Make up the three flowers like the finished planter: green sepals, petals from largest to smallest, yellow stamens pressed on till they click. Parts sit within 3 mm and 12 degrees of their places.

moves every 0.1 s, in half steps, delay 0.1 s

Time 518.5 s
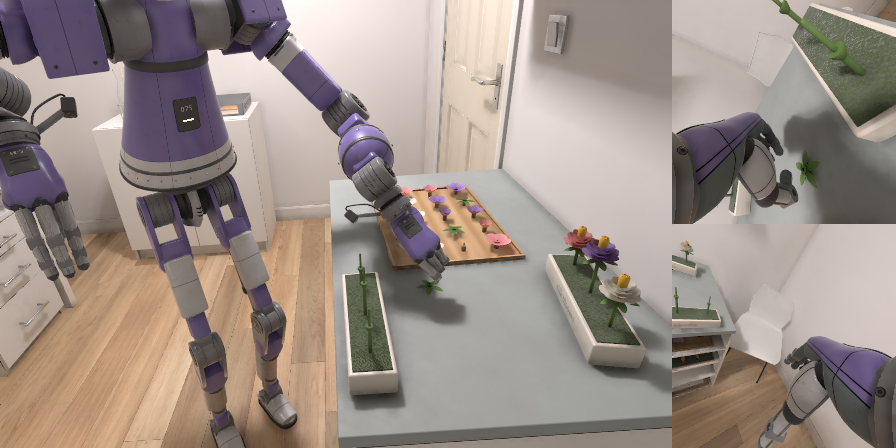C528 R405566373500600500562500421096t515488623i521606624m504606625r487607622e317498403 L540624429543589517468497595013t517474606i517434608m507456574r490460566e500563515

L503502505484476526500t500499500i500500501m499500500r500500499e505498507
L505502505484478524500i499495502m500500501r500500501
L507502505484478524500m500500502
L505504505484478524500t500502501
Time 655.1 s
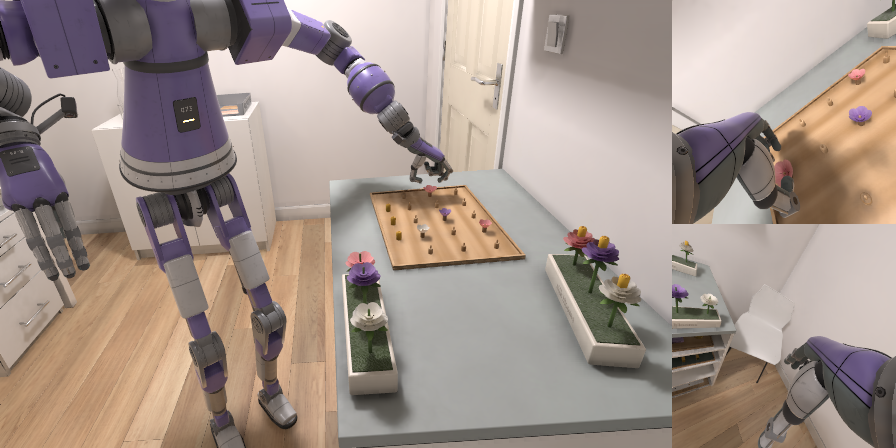C528 R405566373500600500562500421096t515488623i521606624m504606625r487607622e317499403 L559622537500600499400500501026t516482607i516424608m506457574r490460566e493526578

L504514513
L501506504
hold
hold
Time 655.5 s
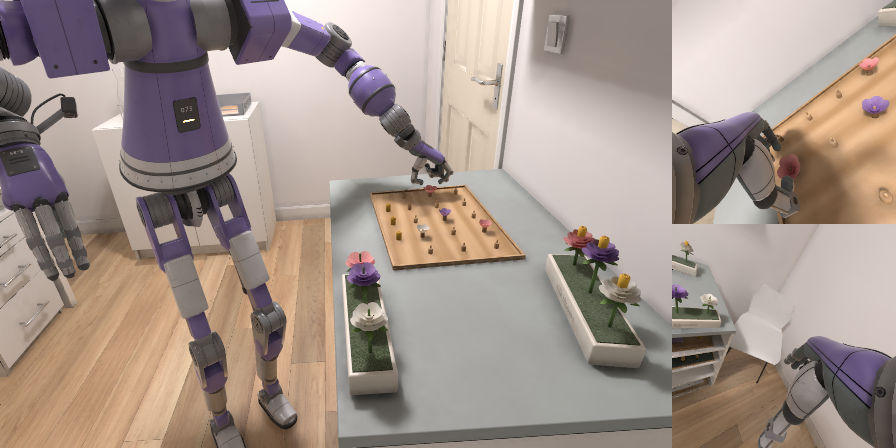C528 R405566373500600500562500421096t515488623i521606624m504606625r487607622e317499403 L561624540499600500400499500026t516482607i516424608m506457574r490460566e493527578

hold
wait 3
L500512502
L502522502
L502522502
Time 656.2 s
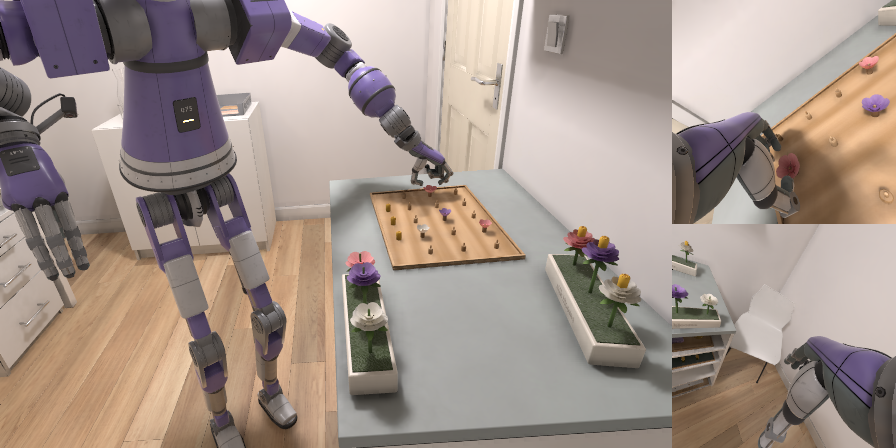C528 R405566373500600500562500421096t515488623i521606624m504606625r487607622e317499403 L560626540499600500400499500026t516482607i516424608m506457574r490460566e493528578

L500514500
hold
hold
L500500500
Lt501495500i501505500
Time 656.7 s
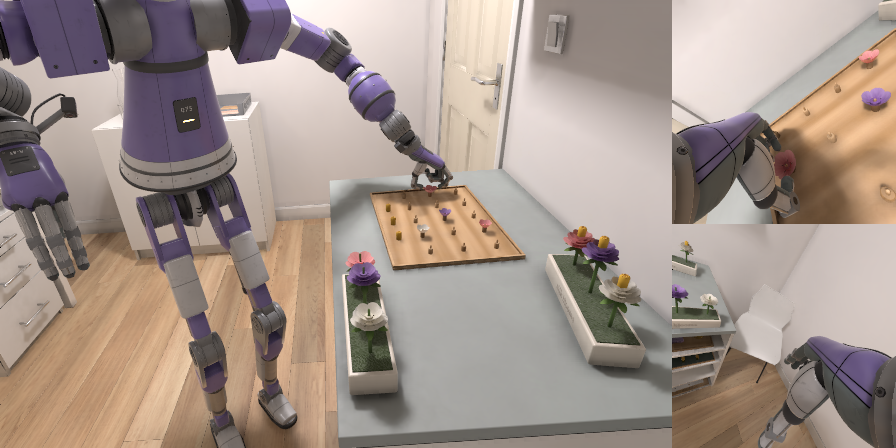C528 R405566373500600500562500421096t515488623i521606624m504606625r487607622e317499403 L561628540500600500400500500026t516482607i516424608m506457574r490460566e492531577

hold
Li501505500
Lt499502500i500501500
Lt499500499i500503498m500500499r500500499
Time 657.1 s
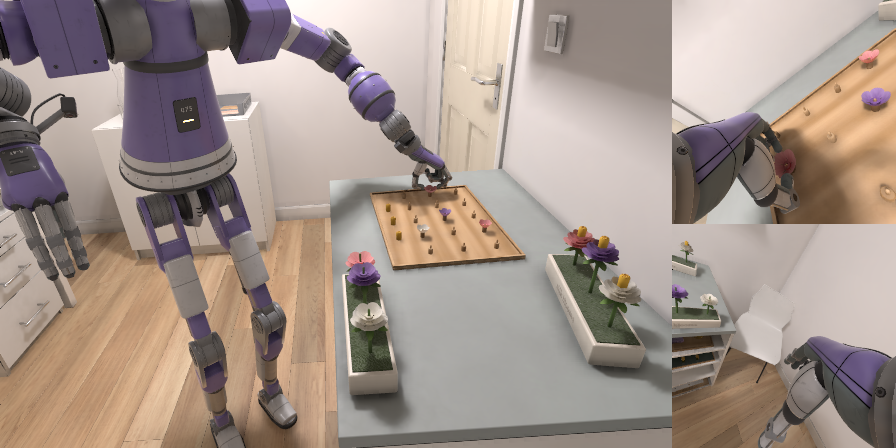C528 R405566373500600500562500421096t515488623i521606624m504606625r487607622e317499403 L561628540500600500400500500021t517479607i517429608m506457574r490460566e492531577

Lt500499499m500500497r500500497
L500494500t500497499i500503499
L500482500t501497499m500500497r500500497
L495470491i500503500m500500497r500500497
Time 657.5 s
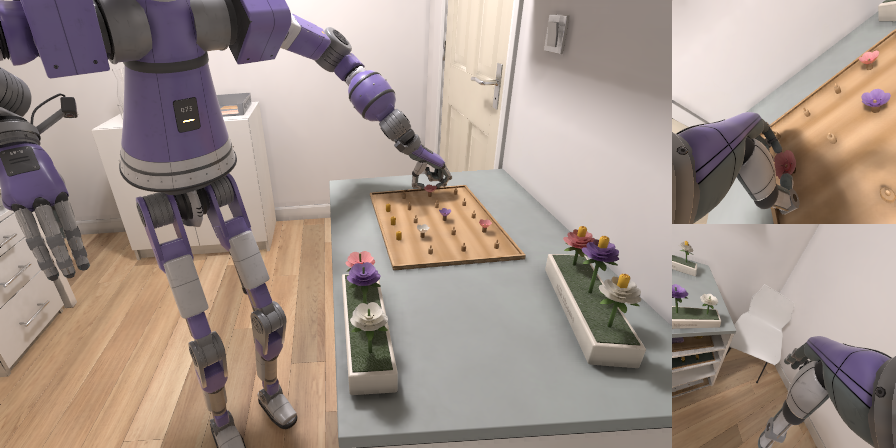C528 R405566373500600500562500421096t515488623i521606624m504606625r487607622e317499403 L561627540500600500400500500020t516479606i517430607m506457571r490460563e492530577

L486458472500504500500t500497500m500500497
L476456446500508500500m500500497r500499498e503476507
L463462420500512500500e508486499
L456472402500514500500e516498490
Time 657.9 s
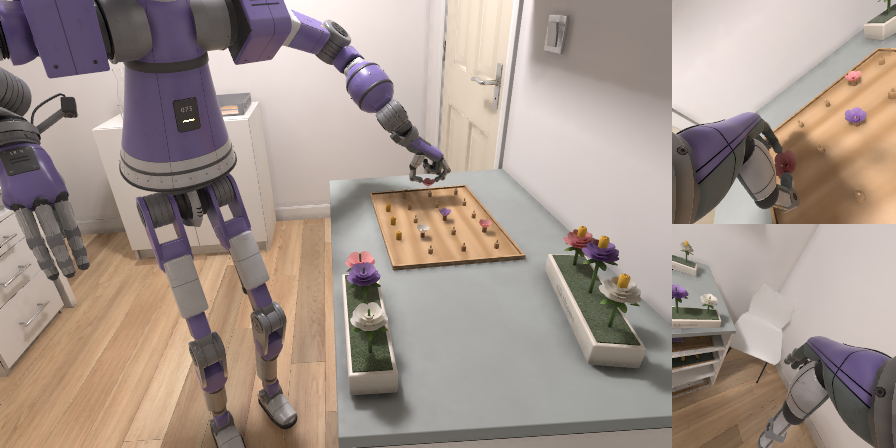C528 R405566373500600500562500421096t515488623i521606624m504606625r487607622e317499403 L558620535500600500400500502020t517478607i517430608m506457568r490459560e492526579

L454480400500514500500e523506479
Re502494498 L454482400500514500500e530508472
L455482398500514500500e533510469
L453484398500516500500
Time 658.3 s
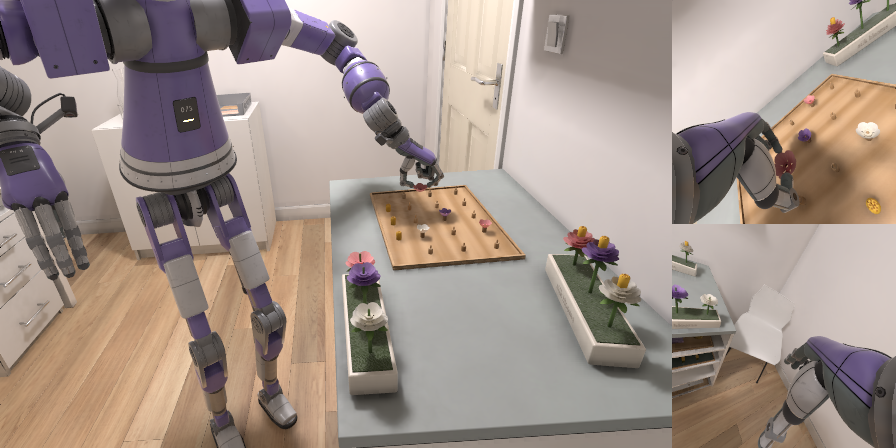C528 R405566373500600500562500421096t515488623i521606624m504606625r487607622e317498403 L547614511500600500401500514020t517478607i517430608m506457567r490459560e497526575

L453482398498516500500
L451482398498514502500
L451484398500514502500
L453482396500516502500
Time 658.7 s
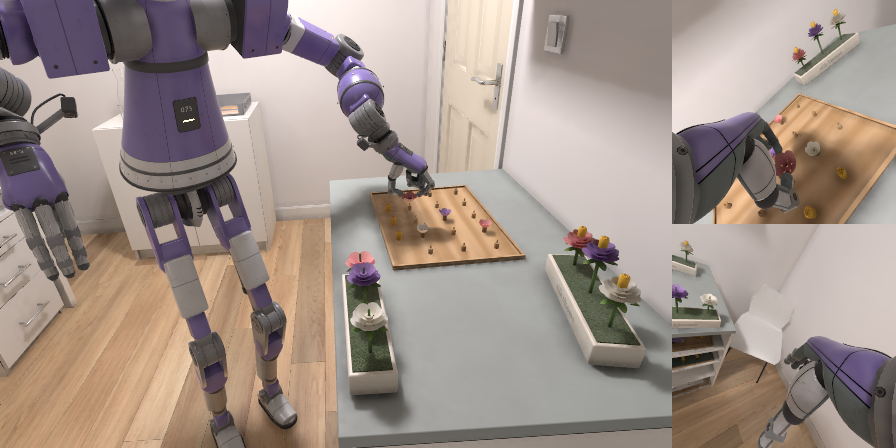C528 R405566373500600500562500421096t515488623i521606624m504606625r487607622e317498403 L538611493500600500403500523020t517478607i517430608m506457567r490459560e500535568

L455482398498516500500
L453482396498516500500
L455484398500514500500
L455482398500514502500e499558415
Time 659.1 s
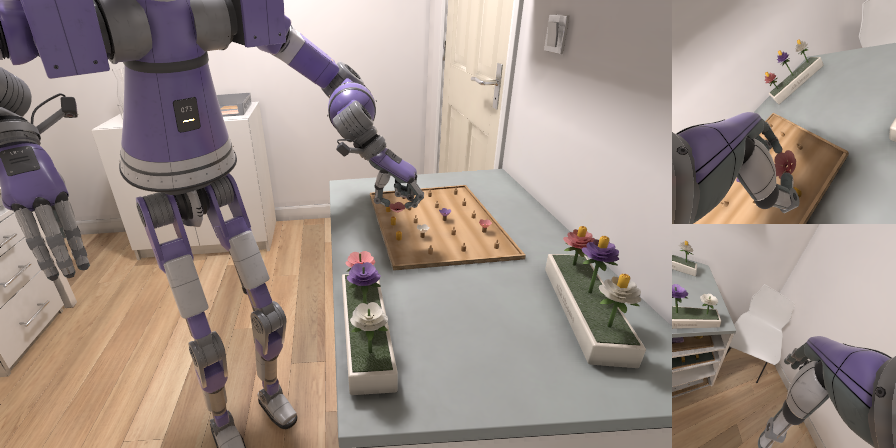C528 R405566373500600500562500421096t515488623i521606624m504606625r487607622e317498403 L526607468500600500406500535020t517478607i517430608m506457567r490459560e499551555

L454484400498514502500e499546413
L454484400498514500500
L453482398498514500500
L453482398500514500500
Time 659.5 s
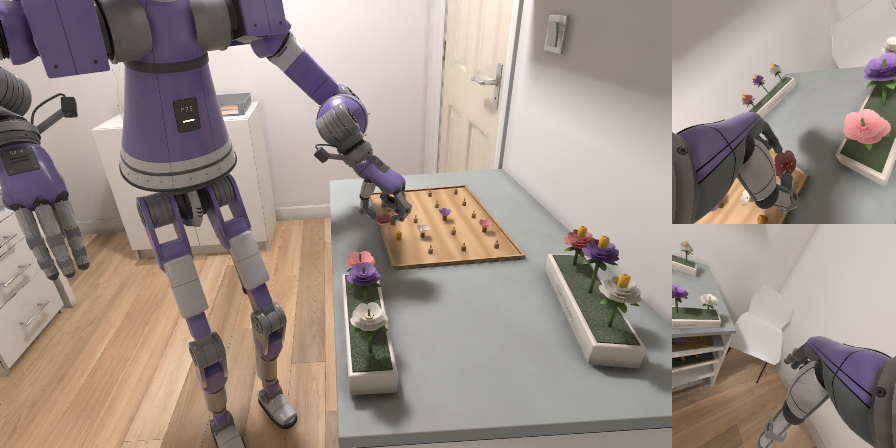C528 R405566373500600500562500421096t515488623i521606624m504606625r487607622e317498403 L518604449500600500410500543020t517478607i517430608m506457567r490459560e498562536

L454484400500514500500
L455488406500514500500
L465496426500512500500e490504432
L475504448500508500500
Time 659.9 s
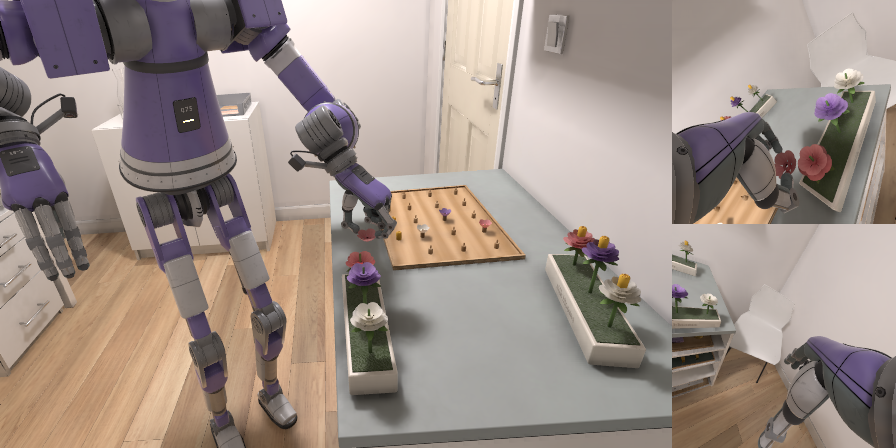C528 R405566373500600500562500421096t515488623i521606624m504606625r487607622e317498403 L507600426500600500415500553020t517478607i517430608m506457567r490459560e495568515

L488508472
L494510489498502500500
hold
hold
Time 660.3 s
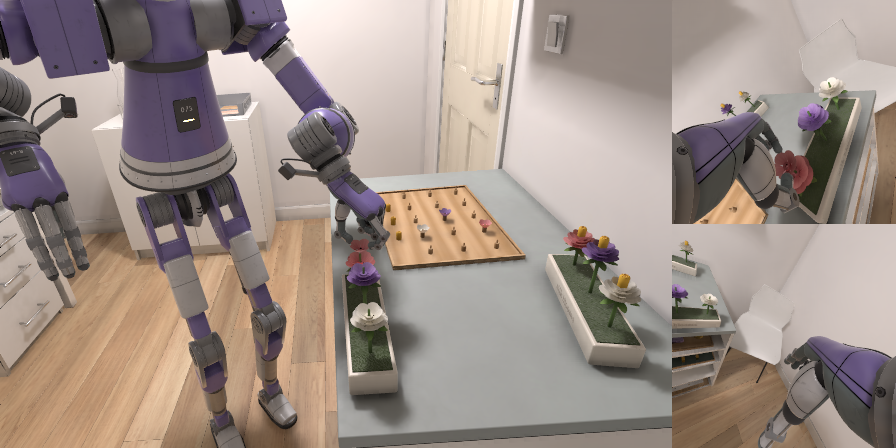C528 R405566373500600500562500421096t515488623i521606624m504606625r487607622e317498403 L504602420500600500417500556020t517478607i517430608m506457567r490459560e493568508

hold
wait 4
L500502500
L498504498
L498508498
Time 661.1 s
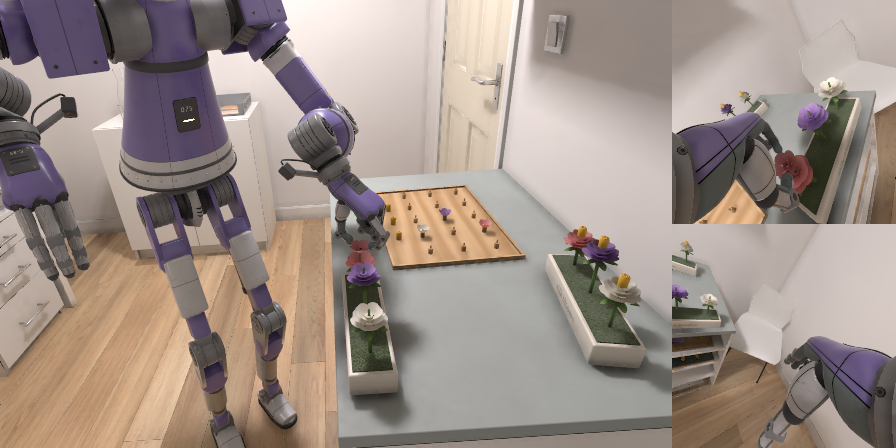C528 R405566373500600500562500421096t515488623i521606624m504606625r487607622e317498403 L504602420500600500417500556020t517478607i517430608m506457567r490459560e493568509

L498510500
L500512502
L500512500
L500512500
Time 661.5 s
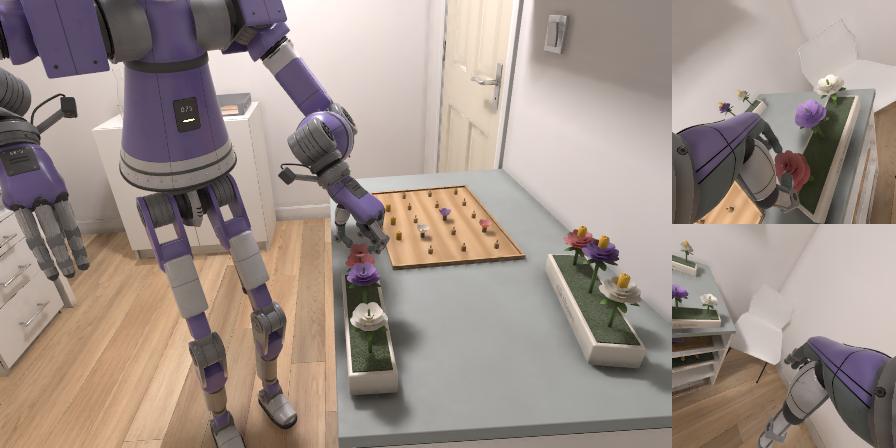C528 R405566373500600500562500421096t515488623i521606624m504606625r487607622e317498403 L504604420500600500417500556020t517478607i517430608m506457567r490459560e493568509

L500512500
L500512500
L500512500
L500508500
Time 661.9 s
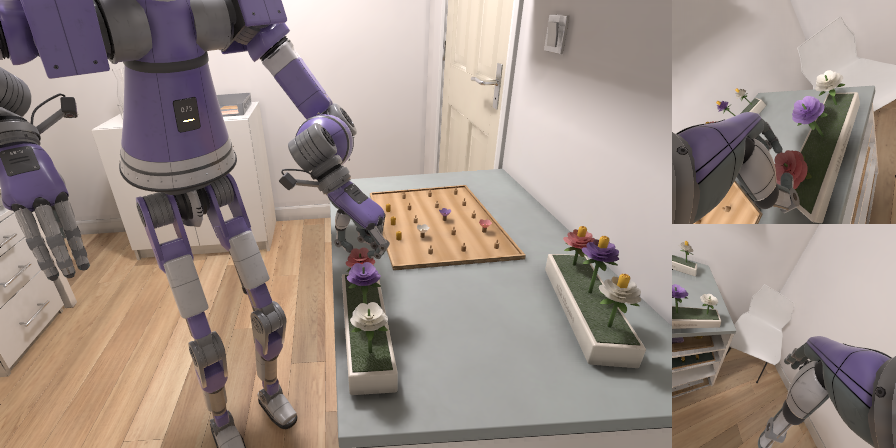C528 R405566373500600500562500421096t515488623i521606624m504606625r487607622e317498403 L504607420500600500417500556020t517478607i517430608m506457567r490459560e492569509

hold
hold
hold
Lt500498499i500503500m500499499r500500499
Lt500499500i500501500m500500499
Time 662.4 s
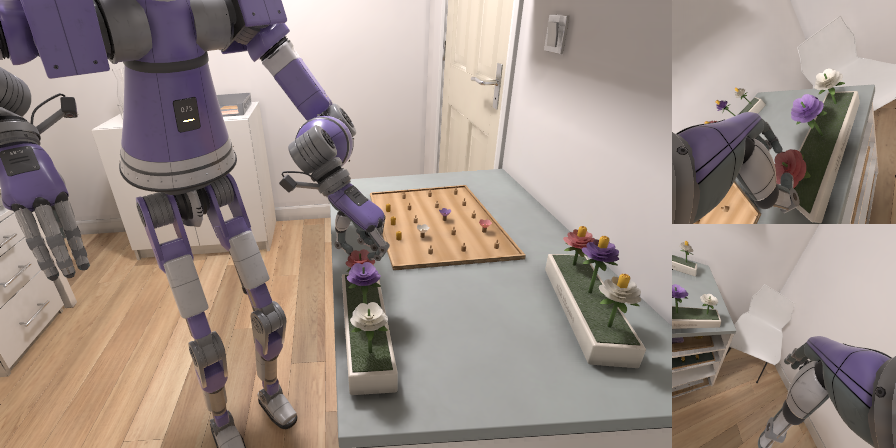C528 R405566373500600500562500421096t515488623i521606624m504606625r487607622e317498403 L504608420500600500417500556020t517478607i517430608m506457567r490459560e492569510

Lt500501500i500499500m500501500r500500501
Lt500502500m500501501r500500501
Lt500503500i500498500
Lt499504500i499495500m500500503r500501502
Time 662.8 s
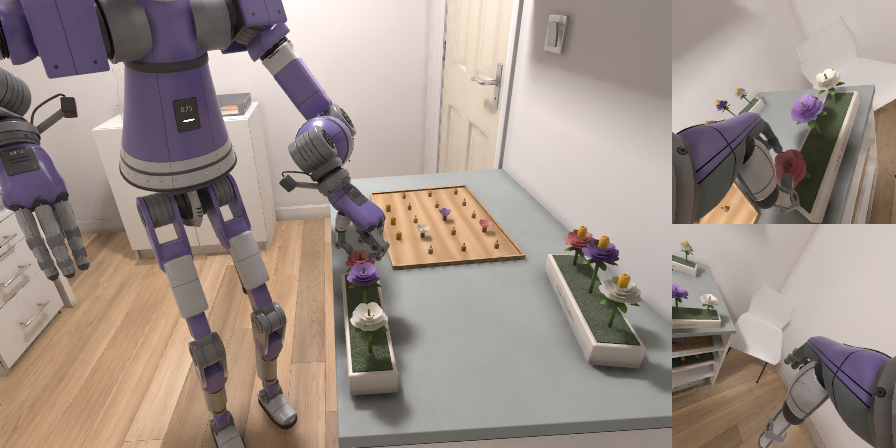C528 R405566373500600500562500421096t515488623i521606624m504606625r487607622e317498403 L504608420500600500417500556021t517479607i517429608m506457567r490459560e492569510

Lm500500505r500501504
Lt500501500m500499505r500501504
L500498500i500499499m500499504r500500503
L502484502r500500502
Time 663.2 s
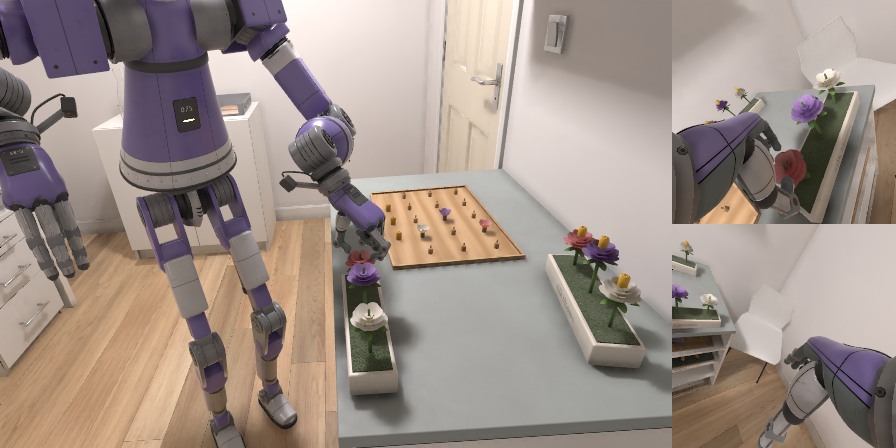C528 R405566373500600500562500421096t515488623i521606624m504606625r487607622e317498403 L504608420500600500417500556027t516483607i516424608m506457572r490460563e492569510

L507470509
L522474532r500500501
L536488556t500497499i500503500
L551506576e531478579
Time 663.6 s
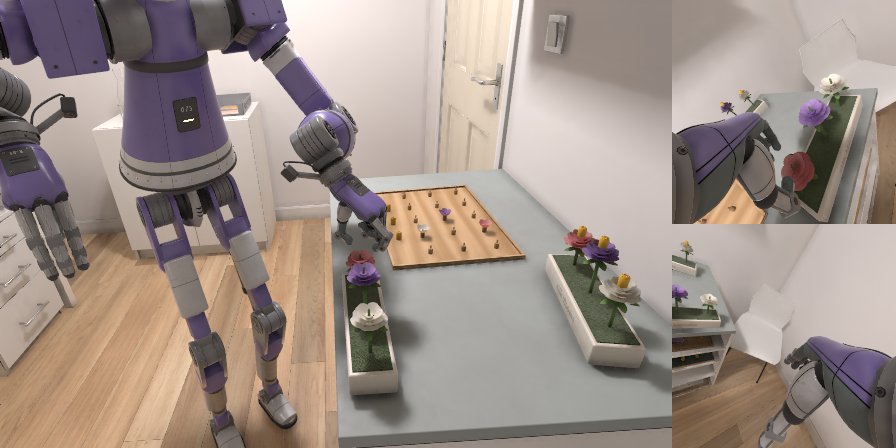C528 R405566373500600500562500421096t515488623i521606624m504606625r487607622e317498403 L506603423500600499417501556027t517482607i516424607m506456574r490460565e494568512

L556522585t500490498i501509498m500500498r500500498
L559530590t499500500i500501500m500500501r500500501
L560532588t500493499i501507498m500500499r500500499
L559532590500502500500t500503501i499497501m500500501r500500501
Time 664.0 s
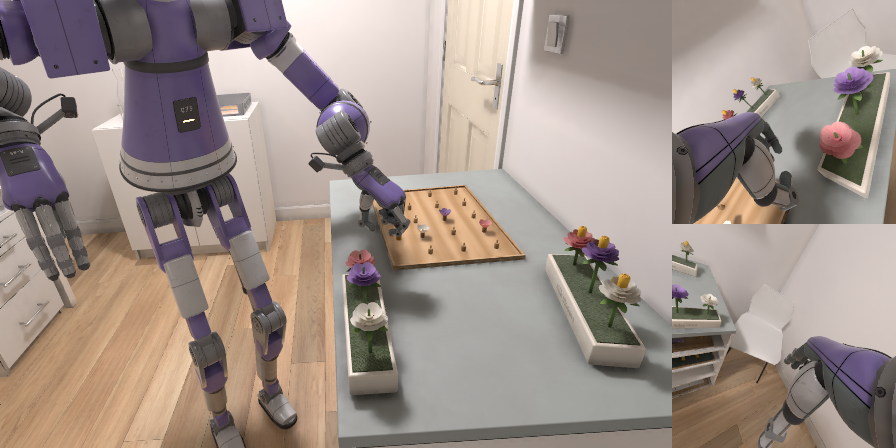C528 R405566373500600500562500421096t515488623i521606624m504606625r487607622e317498403 L516606438500600499417500556018t517476606i517430606m506456573r490460565e499563530

L559532590m500500501
L558532587e516444571
L560532586
L562532588
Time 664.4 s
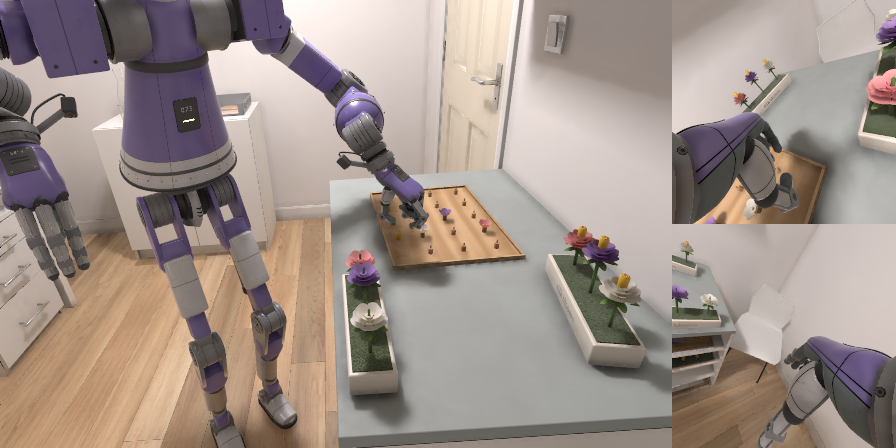C528 R405566373500600500562500421096t515488623i521606624m504606625r487607622e317498403 L530613459500600499418500557021t516478606i517428607m506456574r490460566e502553548

L556534585
L546532570
L536530554
L522524532502500500500
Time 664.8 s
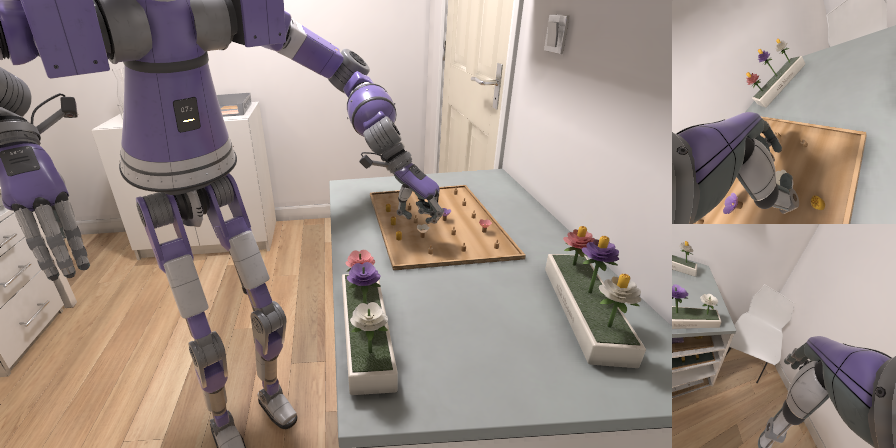C528 R405566373500600500562500421096t515488623i521606624m504606625r487607622e317498403 L542620476500600499418500557022t516479606i517428607m506456574r490460566e504543558

L508516515
L501508504
L500504500500500500500
hold
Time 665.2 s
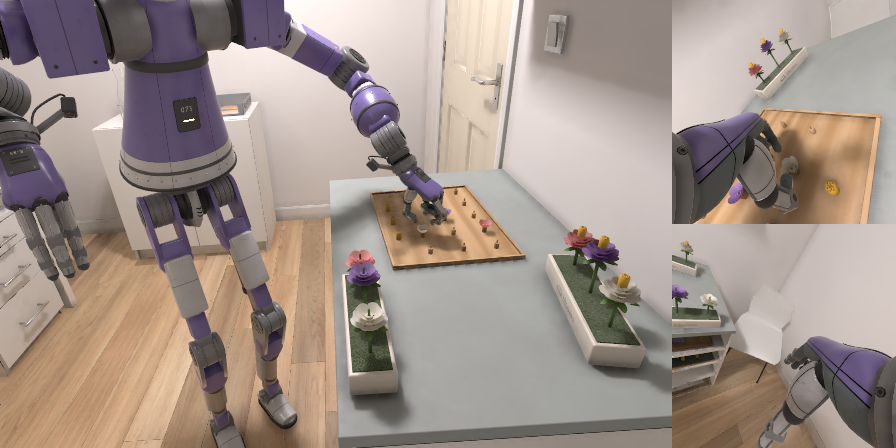C528 R405566373500600500562500421096t515488623i521606624m504606625r487607622e317498403 L545624481500600500418500557022t516479606i517428607m506456574r490460566e503542559

hold
L500500500
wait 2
L502510500
L502522500
L502522500
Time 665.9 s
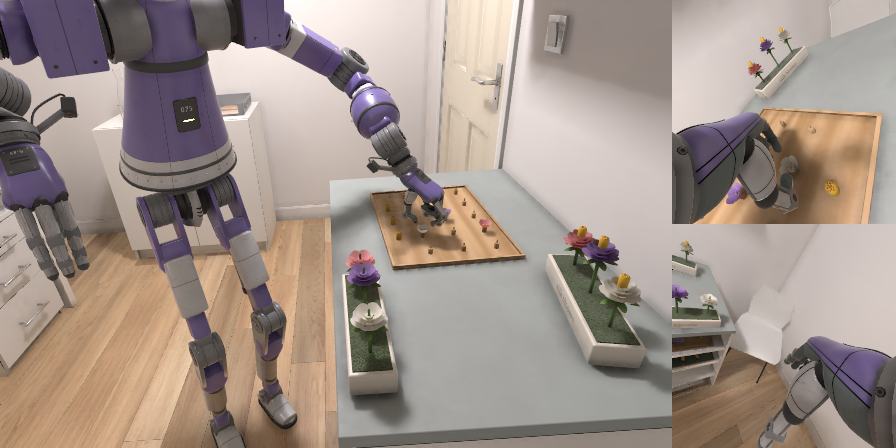C528 R405566373500600500562500421096t515488623i521606624m504606625r487607622e317498403 L545625481500600500418500557022t516479606i517428607m506456574r490460566e503542559

L500516500
hold
hold
hold
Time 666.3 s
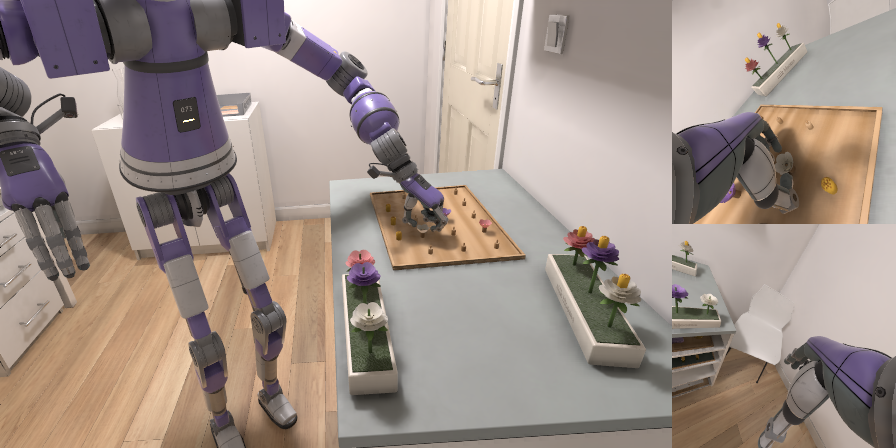C528 R405566373500600500562500421096t515488623i521606624m504606625r487607622e317498403 L545628481500600500418500557022t516479606i517428607m506456574r490460566e502545558

Lt501494500i501505500
Lt501490500i501510500
Lt500498499i500502499m500500499r500500499
Lt500499499i500500499m500500497r500500497
Lt500498499i500501499
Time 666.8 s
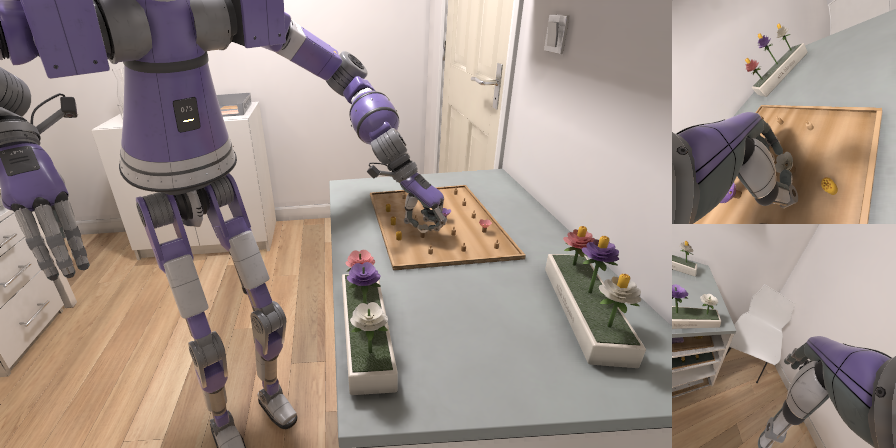C528 R405566373500600500562500421096t515488623i521606624m504606625r487607622e317498403 L545628481500600500418500557015t517474606i517432607m506456574r490460565e502545558

Lm500500497r500500497
L500494500i500502500m500500497r500500497
L500484500t500497500i500503500m500500497
L499466494m500500497r500499498
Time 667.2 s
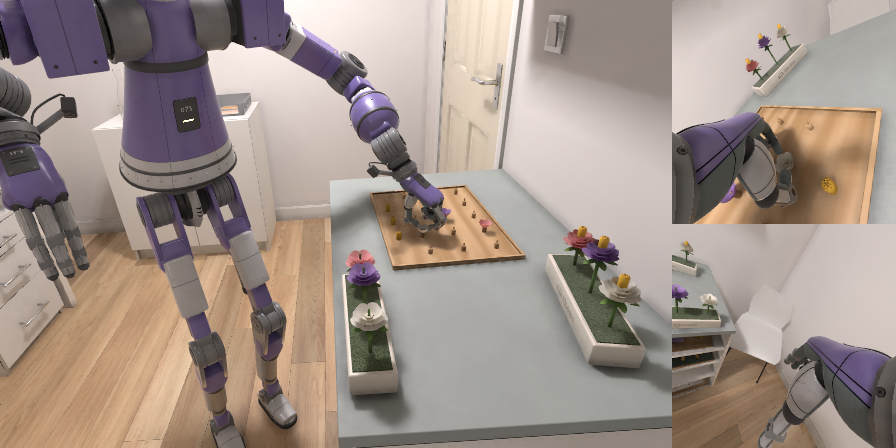C528 R405566373500600500562500421096t515488623i521606624m504606625r487607622e317498403 L545627481500600500418500557014t517473606i517433607m506456570r490460561e502545558

L494448483t501497499m500500497
L486440459r500499499
L478438432i501503499
L468448414t500497499
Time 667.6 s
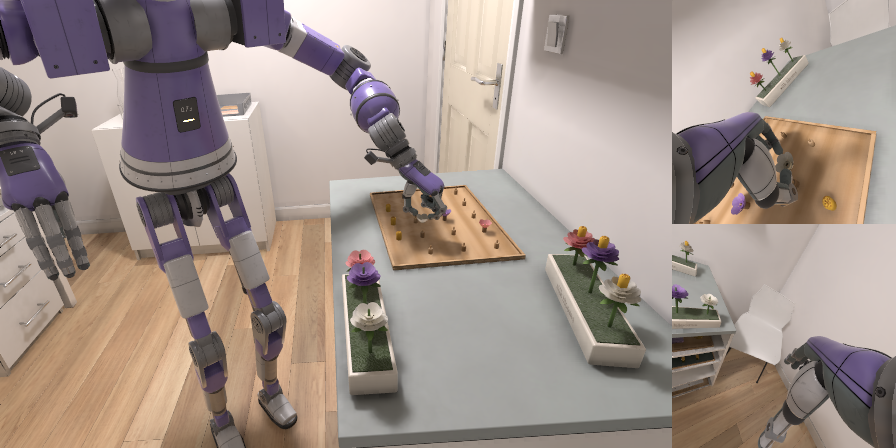C528 R405566373500600500562500421096t515488623i521606624m504606625r487607622e317498403 L543616475500600500418500557014t517473606i517433608m506456566r490459560e505541558

L464458404e505546438
L462468401
L463472397
L461476397
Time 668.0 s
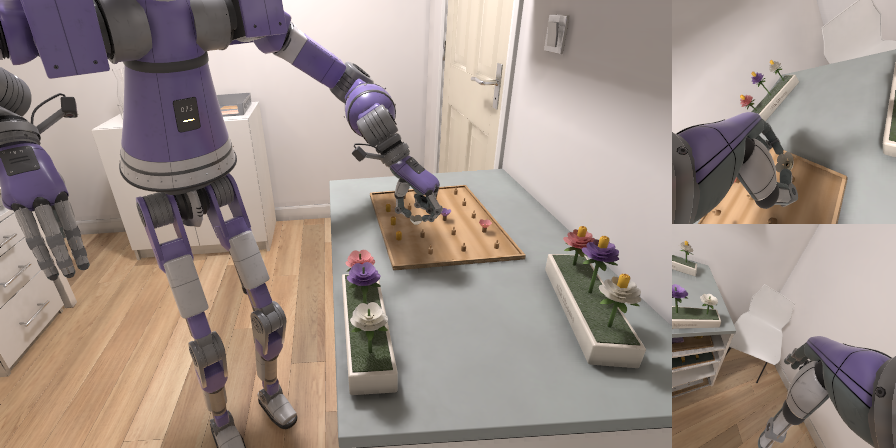C528 R405566373500600500562500421096t515488623i521606624m504606625r487607622e317498403 L535608454500600500418500557014t517473606i518433608m506456566r490458559e505550546

L462476399
L462476399
L462476399
L464476400
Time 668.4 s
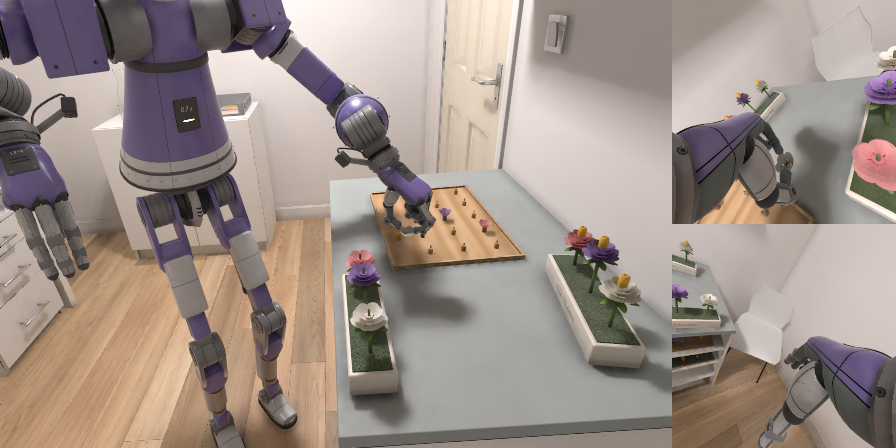C528 R405566373500600500562500421096t515488623i521606624m504606625r487607622e317498403 L527603433500600500418500557014t517473606i518433608m506456566r490458559e503560525

L463474397e487506395
L462476399500498500500e485498399
L462476399
L461476397
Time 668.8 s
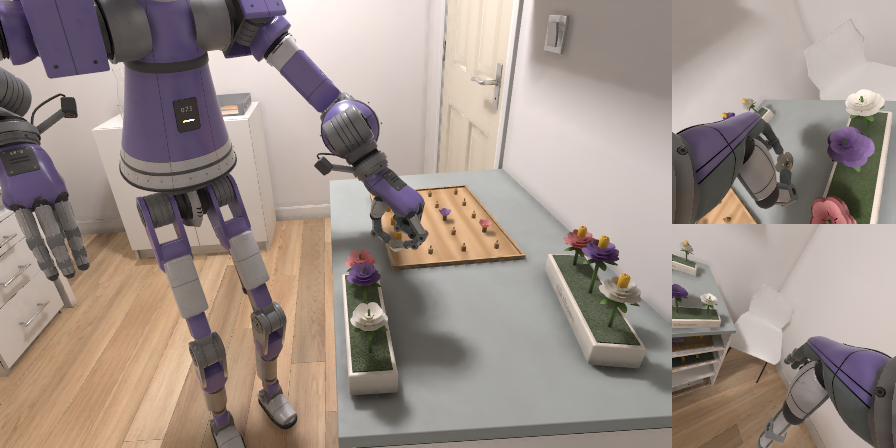C528 R405566373500600500562500421096t515488623i521606624m504606625r487607622e317498403 L519598411500600500417499556014t517473606i518433608m506456566r490458559e500562503

L462478399
L462484399
L461492397
L467504410
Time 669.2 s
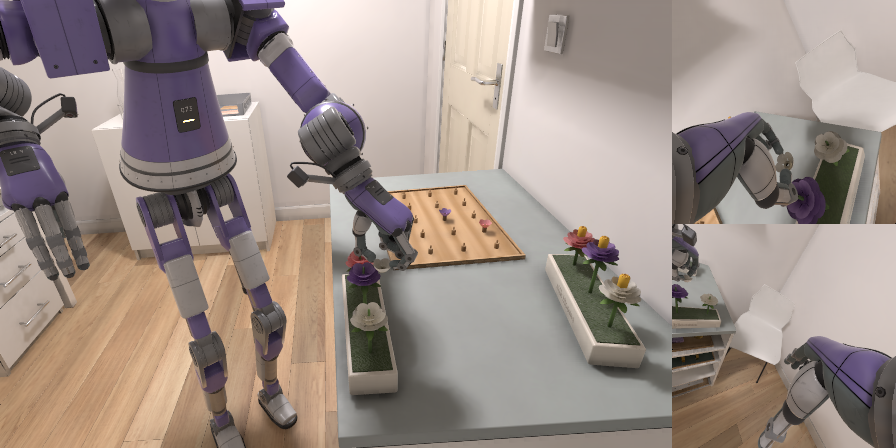C528 R405566373500600500562500421096t515488623i521606624m504606625r487607622e317499403 L511594389499600501417499556014t517473606i518433608m506456566r490458559e493558481

L472516427
L485524453
L495522481
L499516496
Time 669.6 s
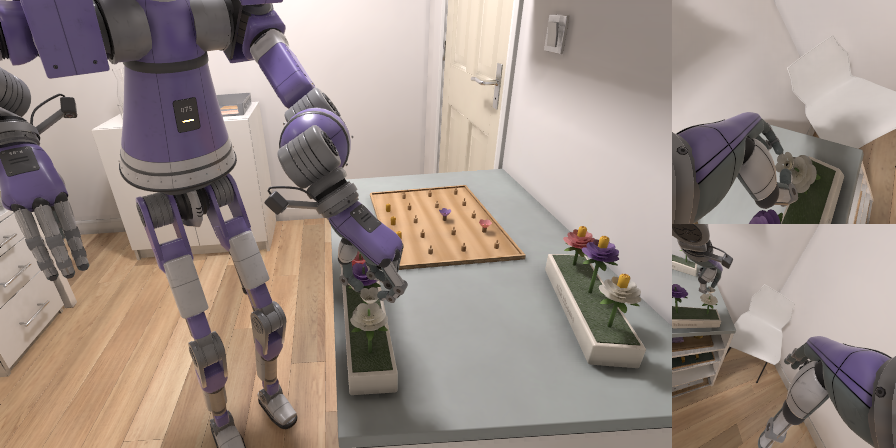C528 R405566373500600500562500421096t515488623i521606624m504606625r487607622e317499403 L506597376500600501417499556014t517473606i518433608m506456566r490458559e484552466

hold
hold
hold
hold
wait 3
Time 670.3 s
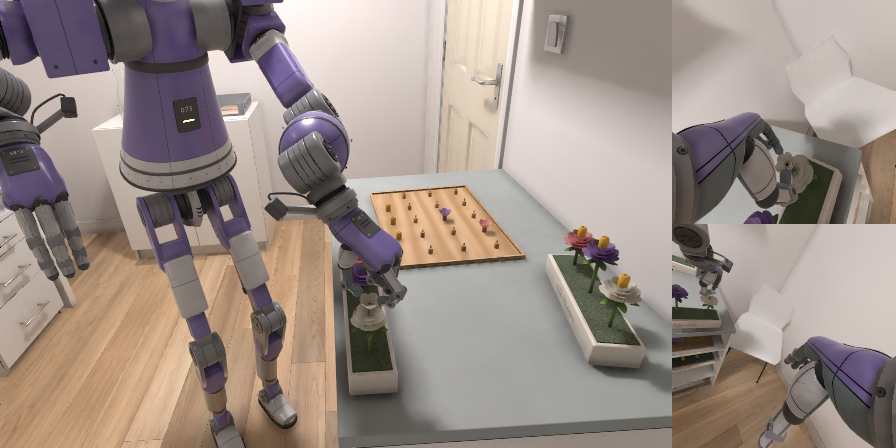C528 R405566373500600500562500421096t515488623i521606624m504606625r487607622e317499403 L506598376500600500417500556014t517473606i518433608m506456566r490458559e484552466

L500502502
L500504502
L498508502
L498510500i500504498
L500512500
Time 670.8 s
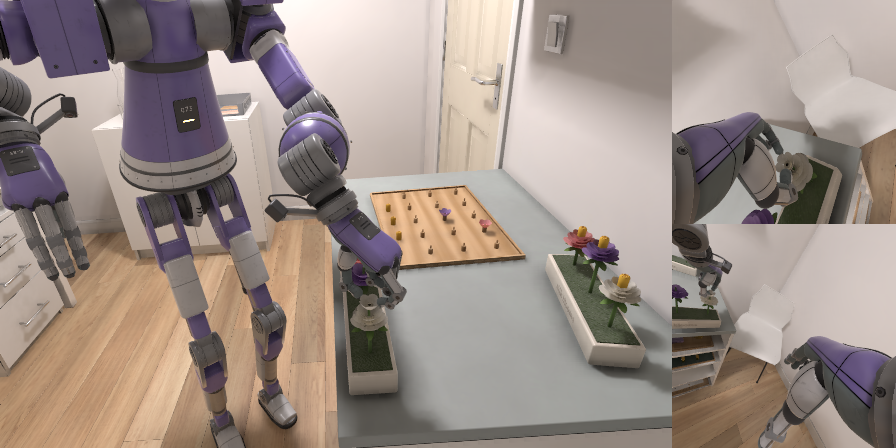C528 R405566373500600500562500421096t515488623i521606624m504606625r487607622e317499403 L505599376500600500417500556014t517473606i518433608m506456566r490458559e483552466

L500512500
L500512500
L500512500
L500508500
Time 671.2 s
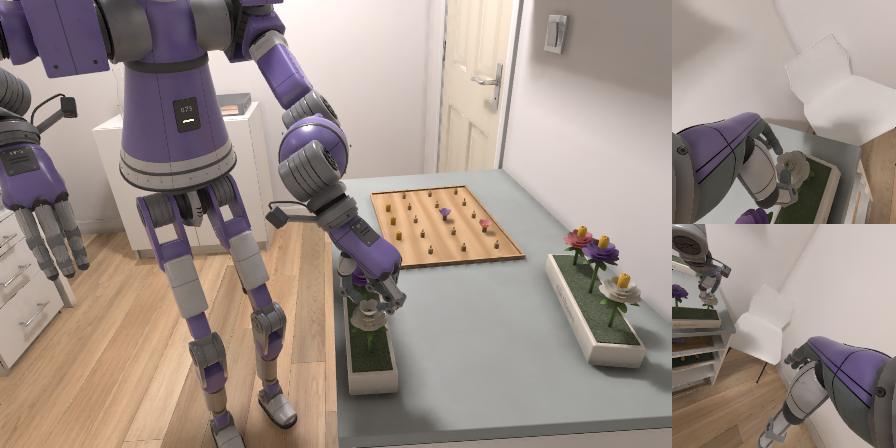C528 R405566373500600500562500421096t515488623i521606624m504606625r487607622e317499403 L505602376500600500417500556014t517473607i517433607m506456566r490458559e483553466

hold
hold
Lt500498500i500502499
Lt500499500i500501500
Lt500501500i500499500
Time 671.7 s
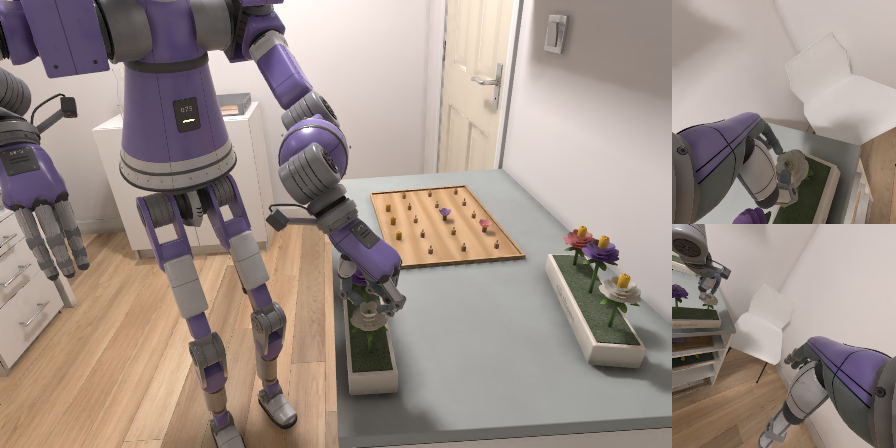C528 R405566373500600500562500421096t515488623i521606624m504606625r487607622e317499403 L505603376500600500417500556014t517474607i517433607m506456566r490458559e482553466

Lt500502500i500498500
Lt500503500i500497500
Lt499504500i499496500m500500503r500501503
Lm500500505r500501505
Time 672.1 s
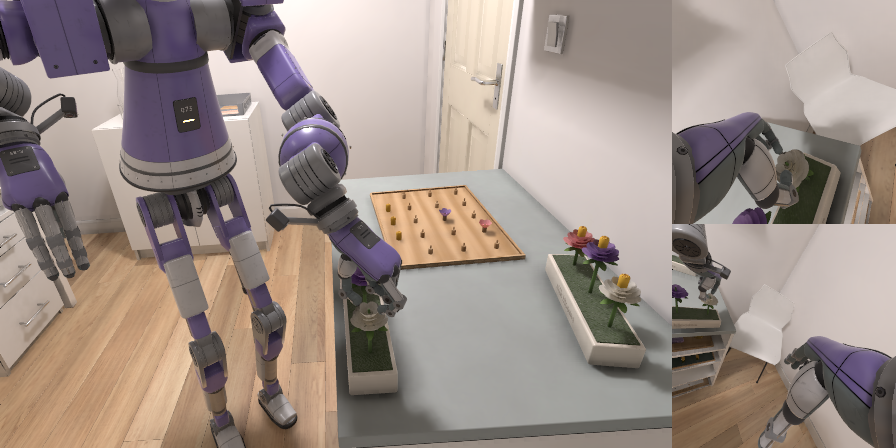C528 R405566373500600500562500421096t515488623i521606624m504606625r487607622e317499403 L506603376500600500417500556017t517475607i517431607m506456566r490458559e482553466

Lm500500506r500501505
L500496500i500499500
L502480502m500500503r500500502
L504464511500498500500e521496511
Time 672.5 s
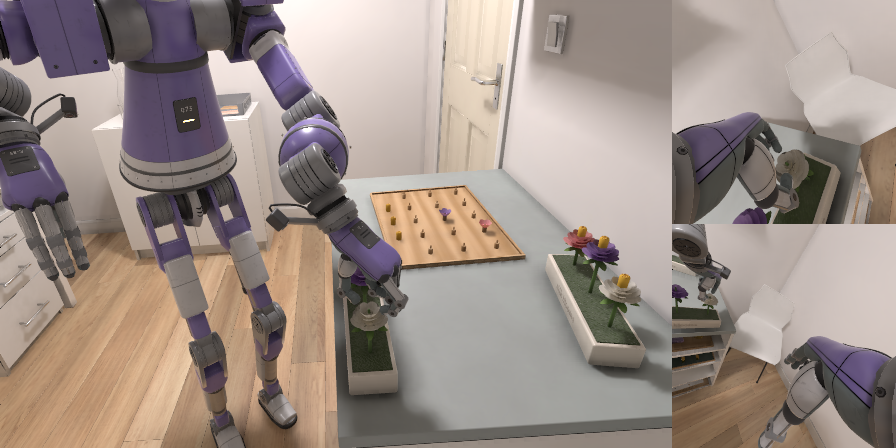C528 R405566373500600500562500421096t515488623i521606624m504606625r487607622e317499403 L505602376500600500417500556021t516478607i517428608m506456572r490460565e483553466

L515456535500496500500
L527464561500492500500
L538482583500490500500
L543500593500490500500
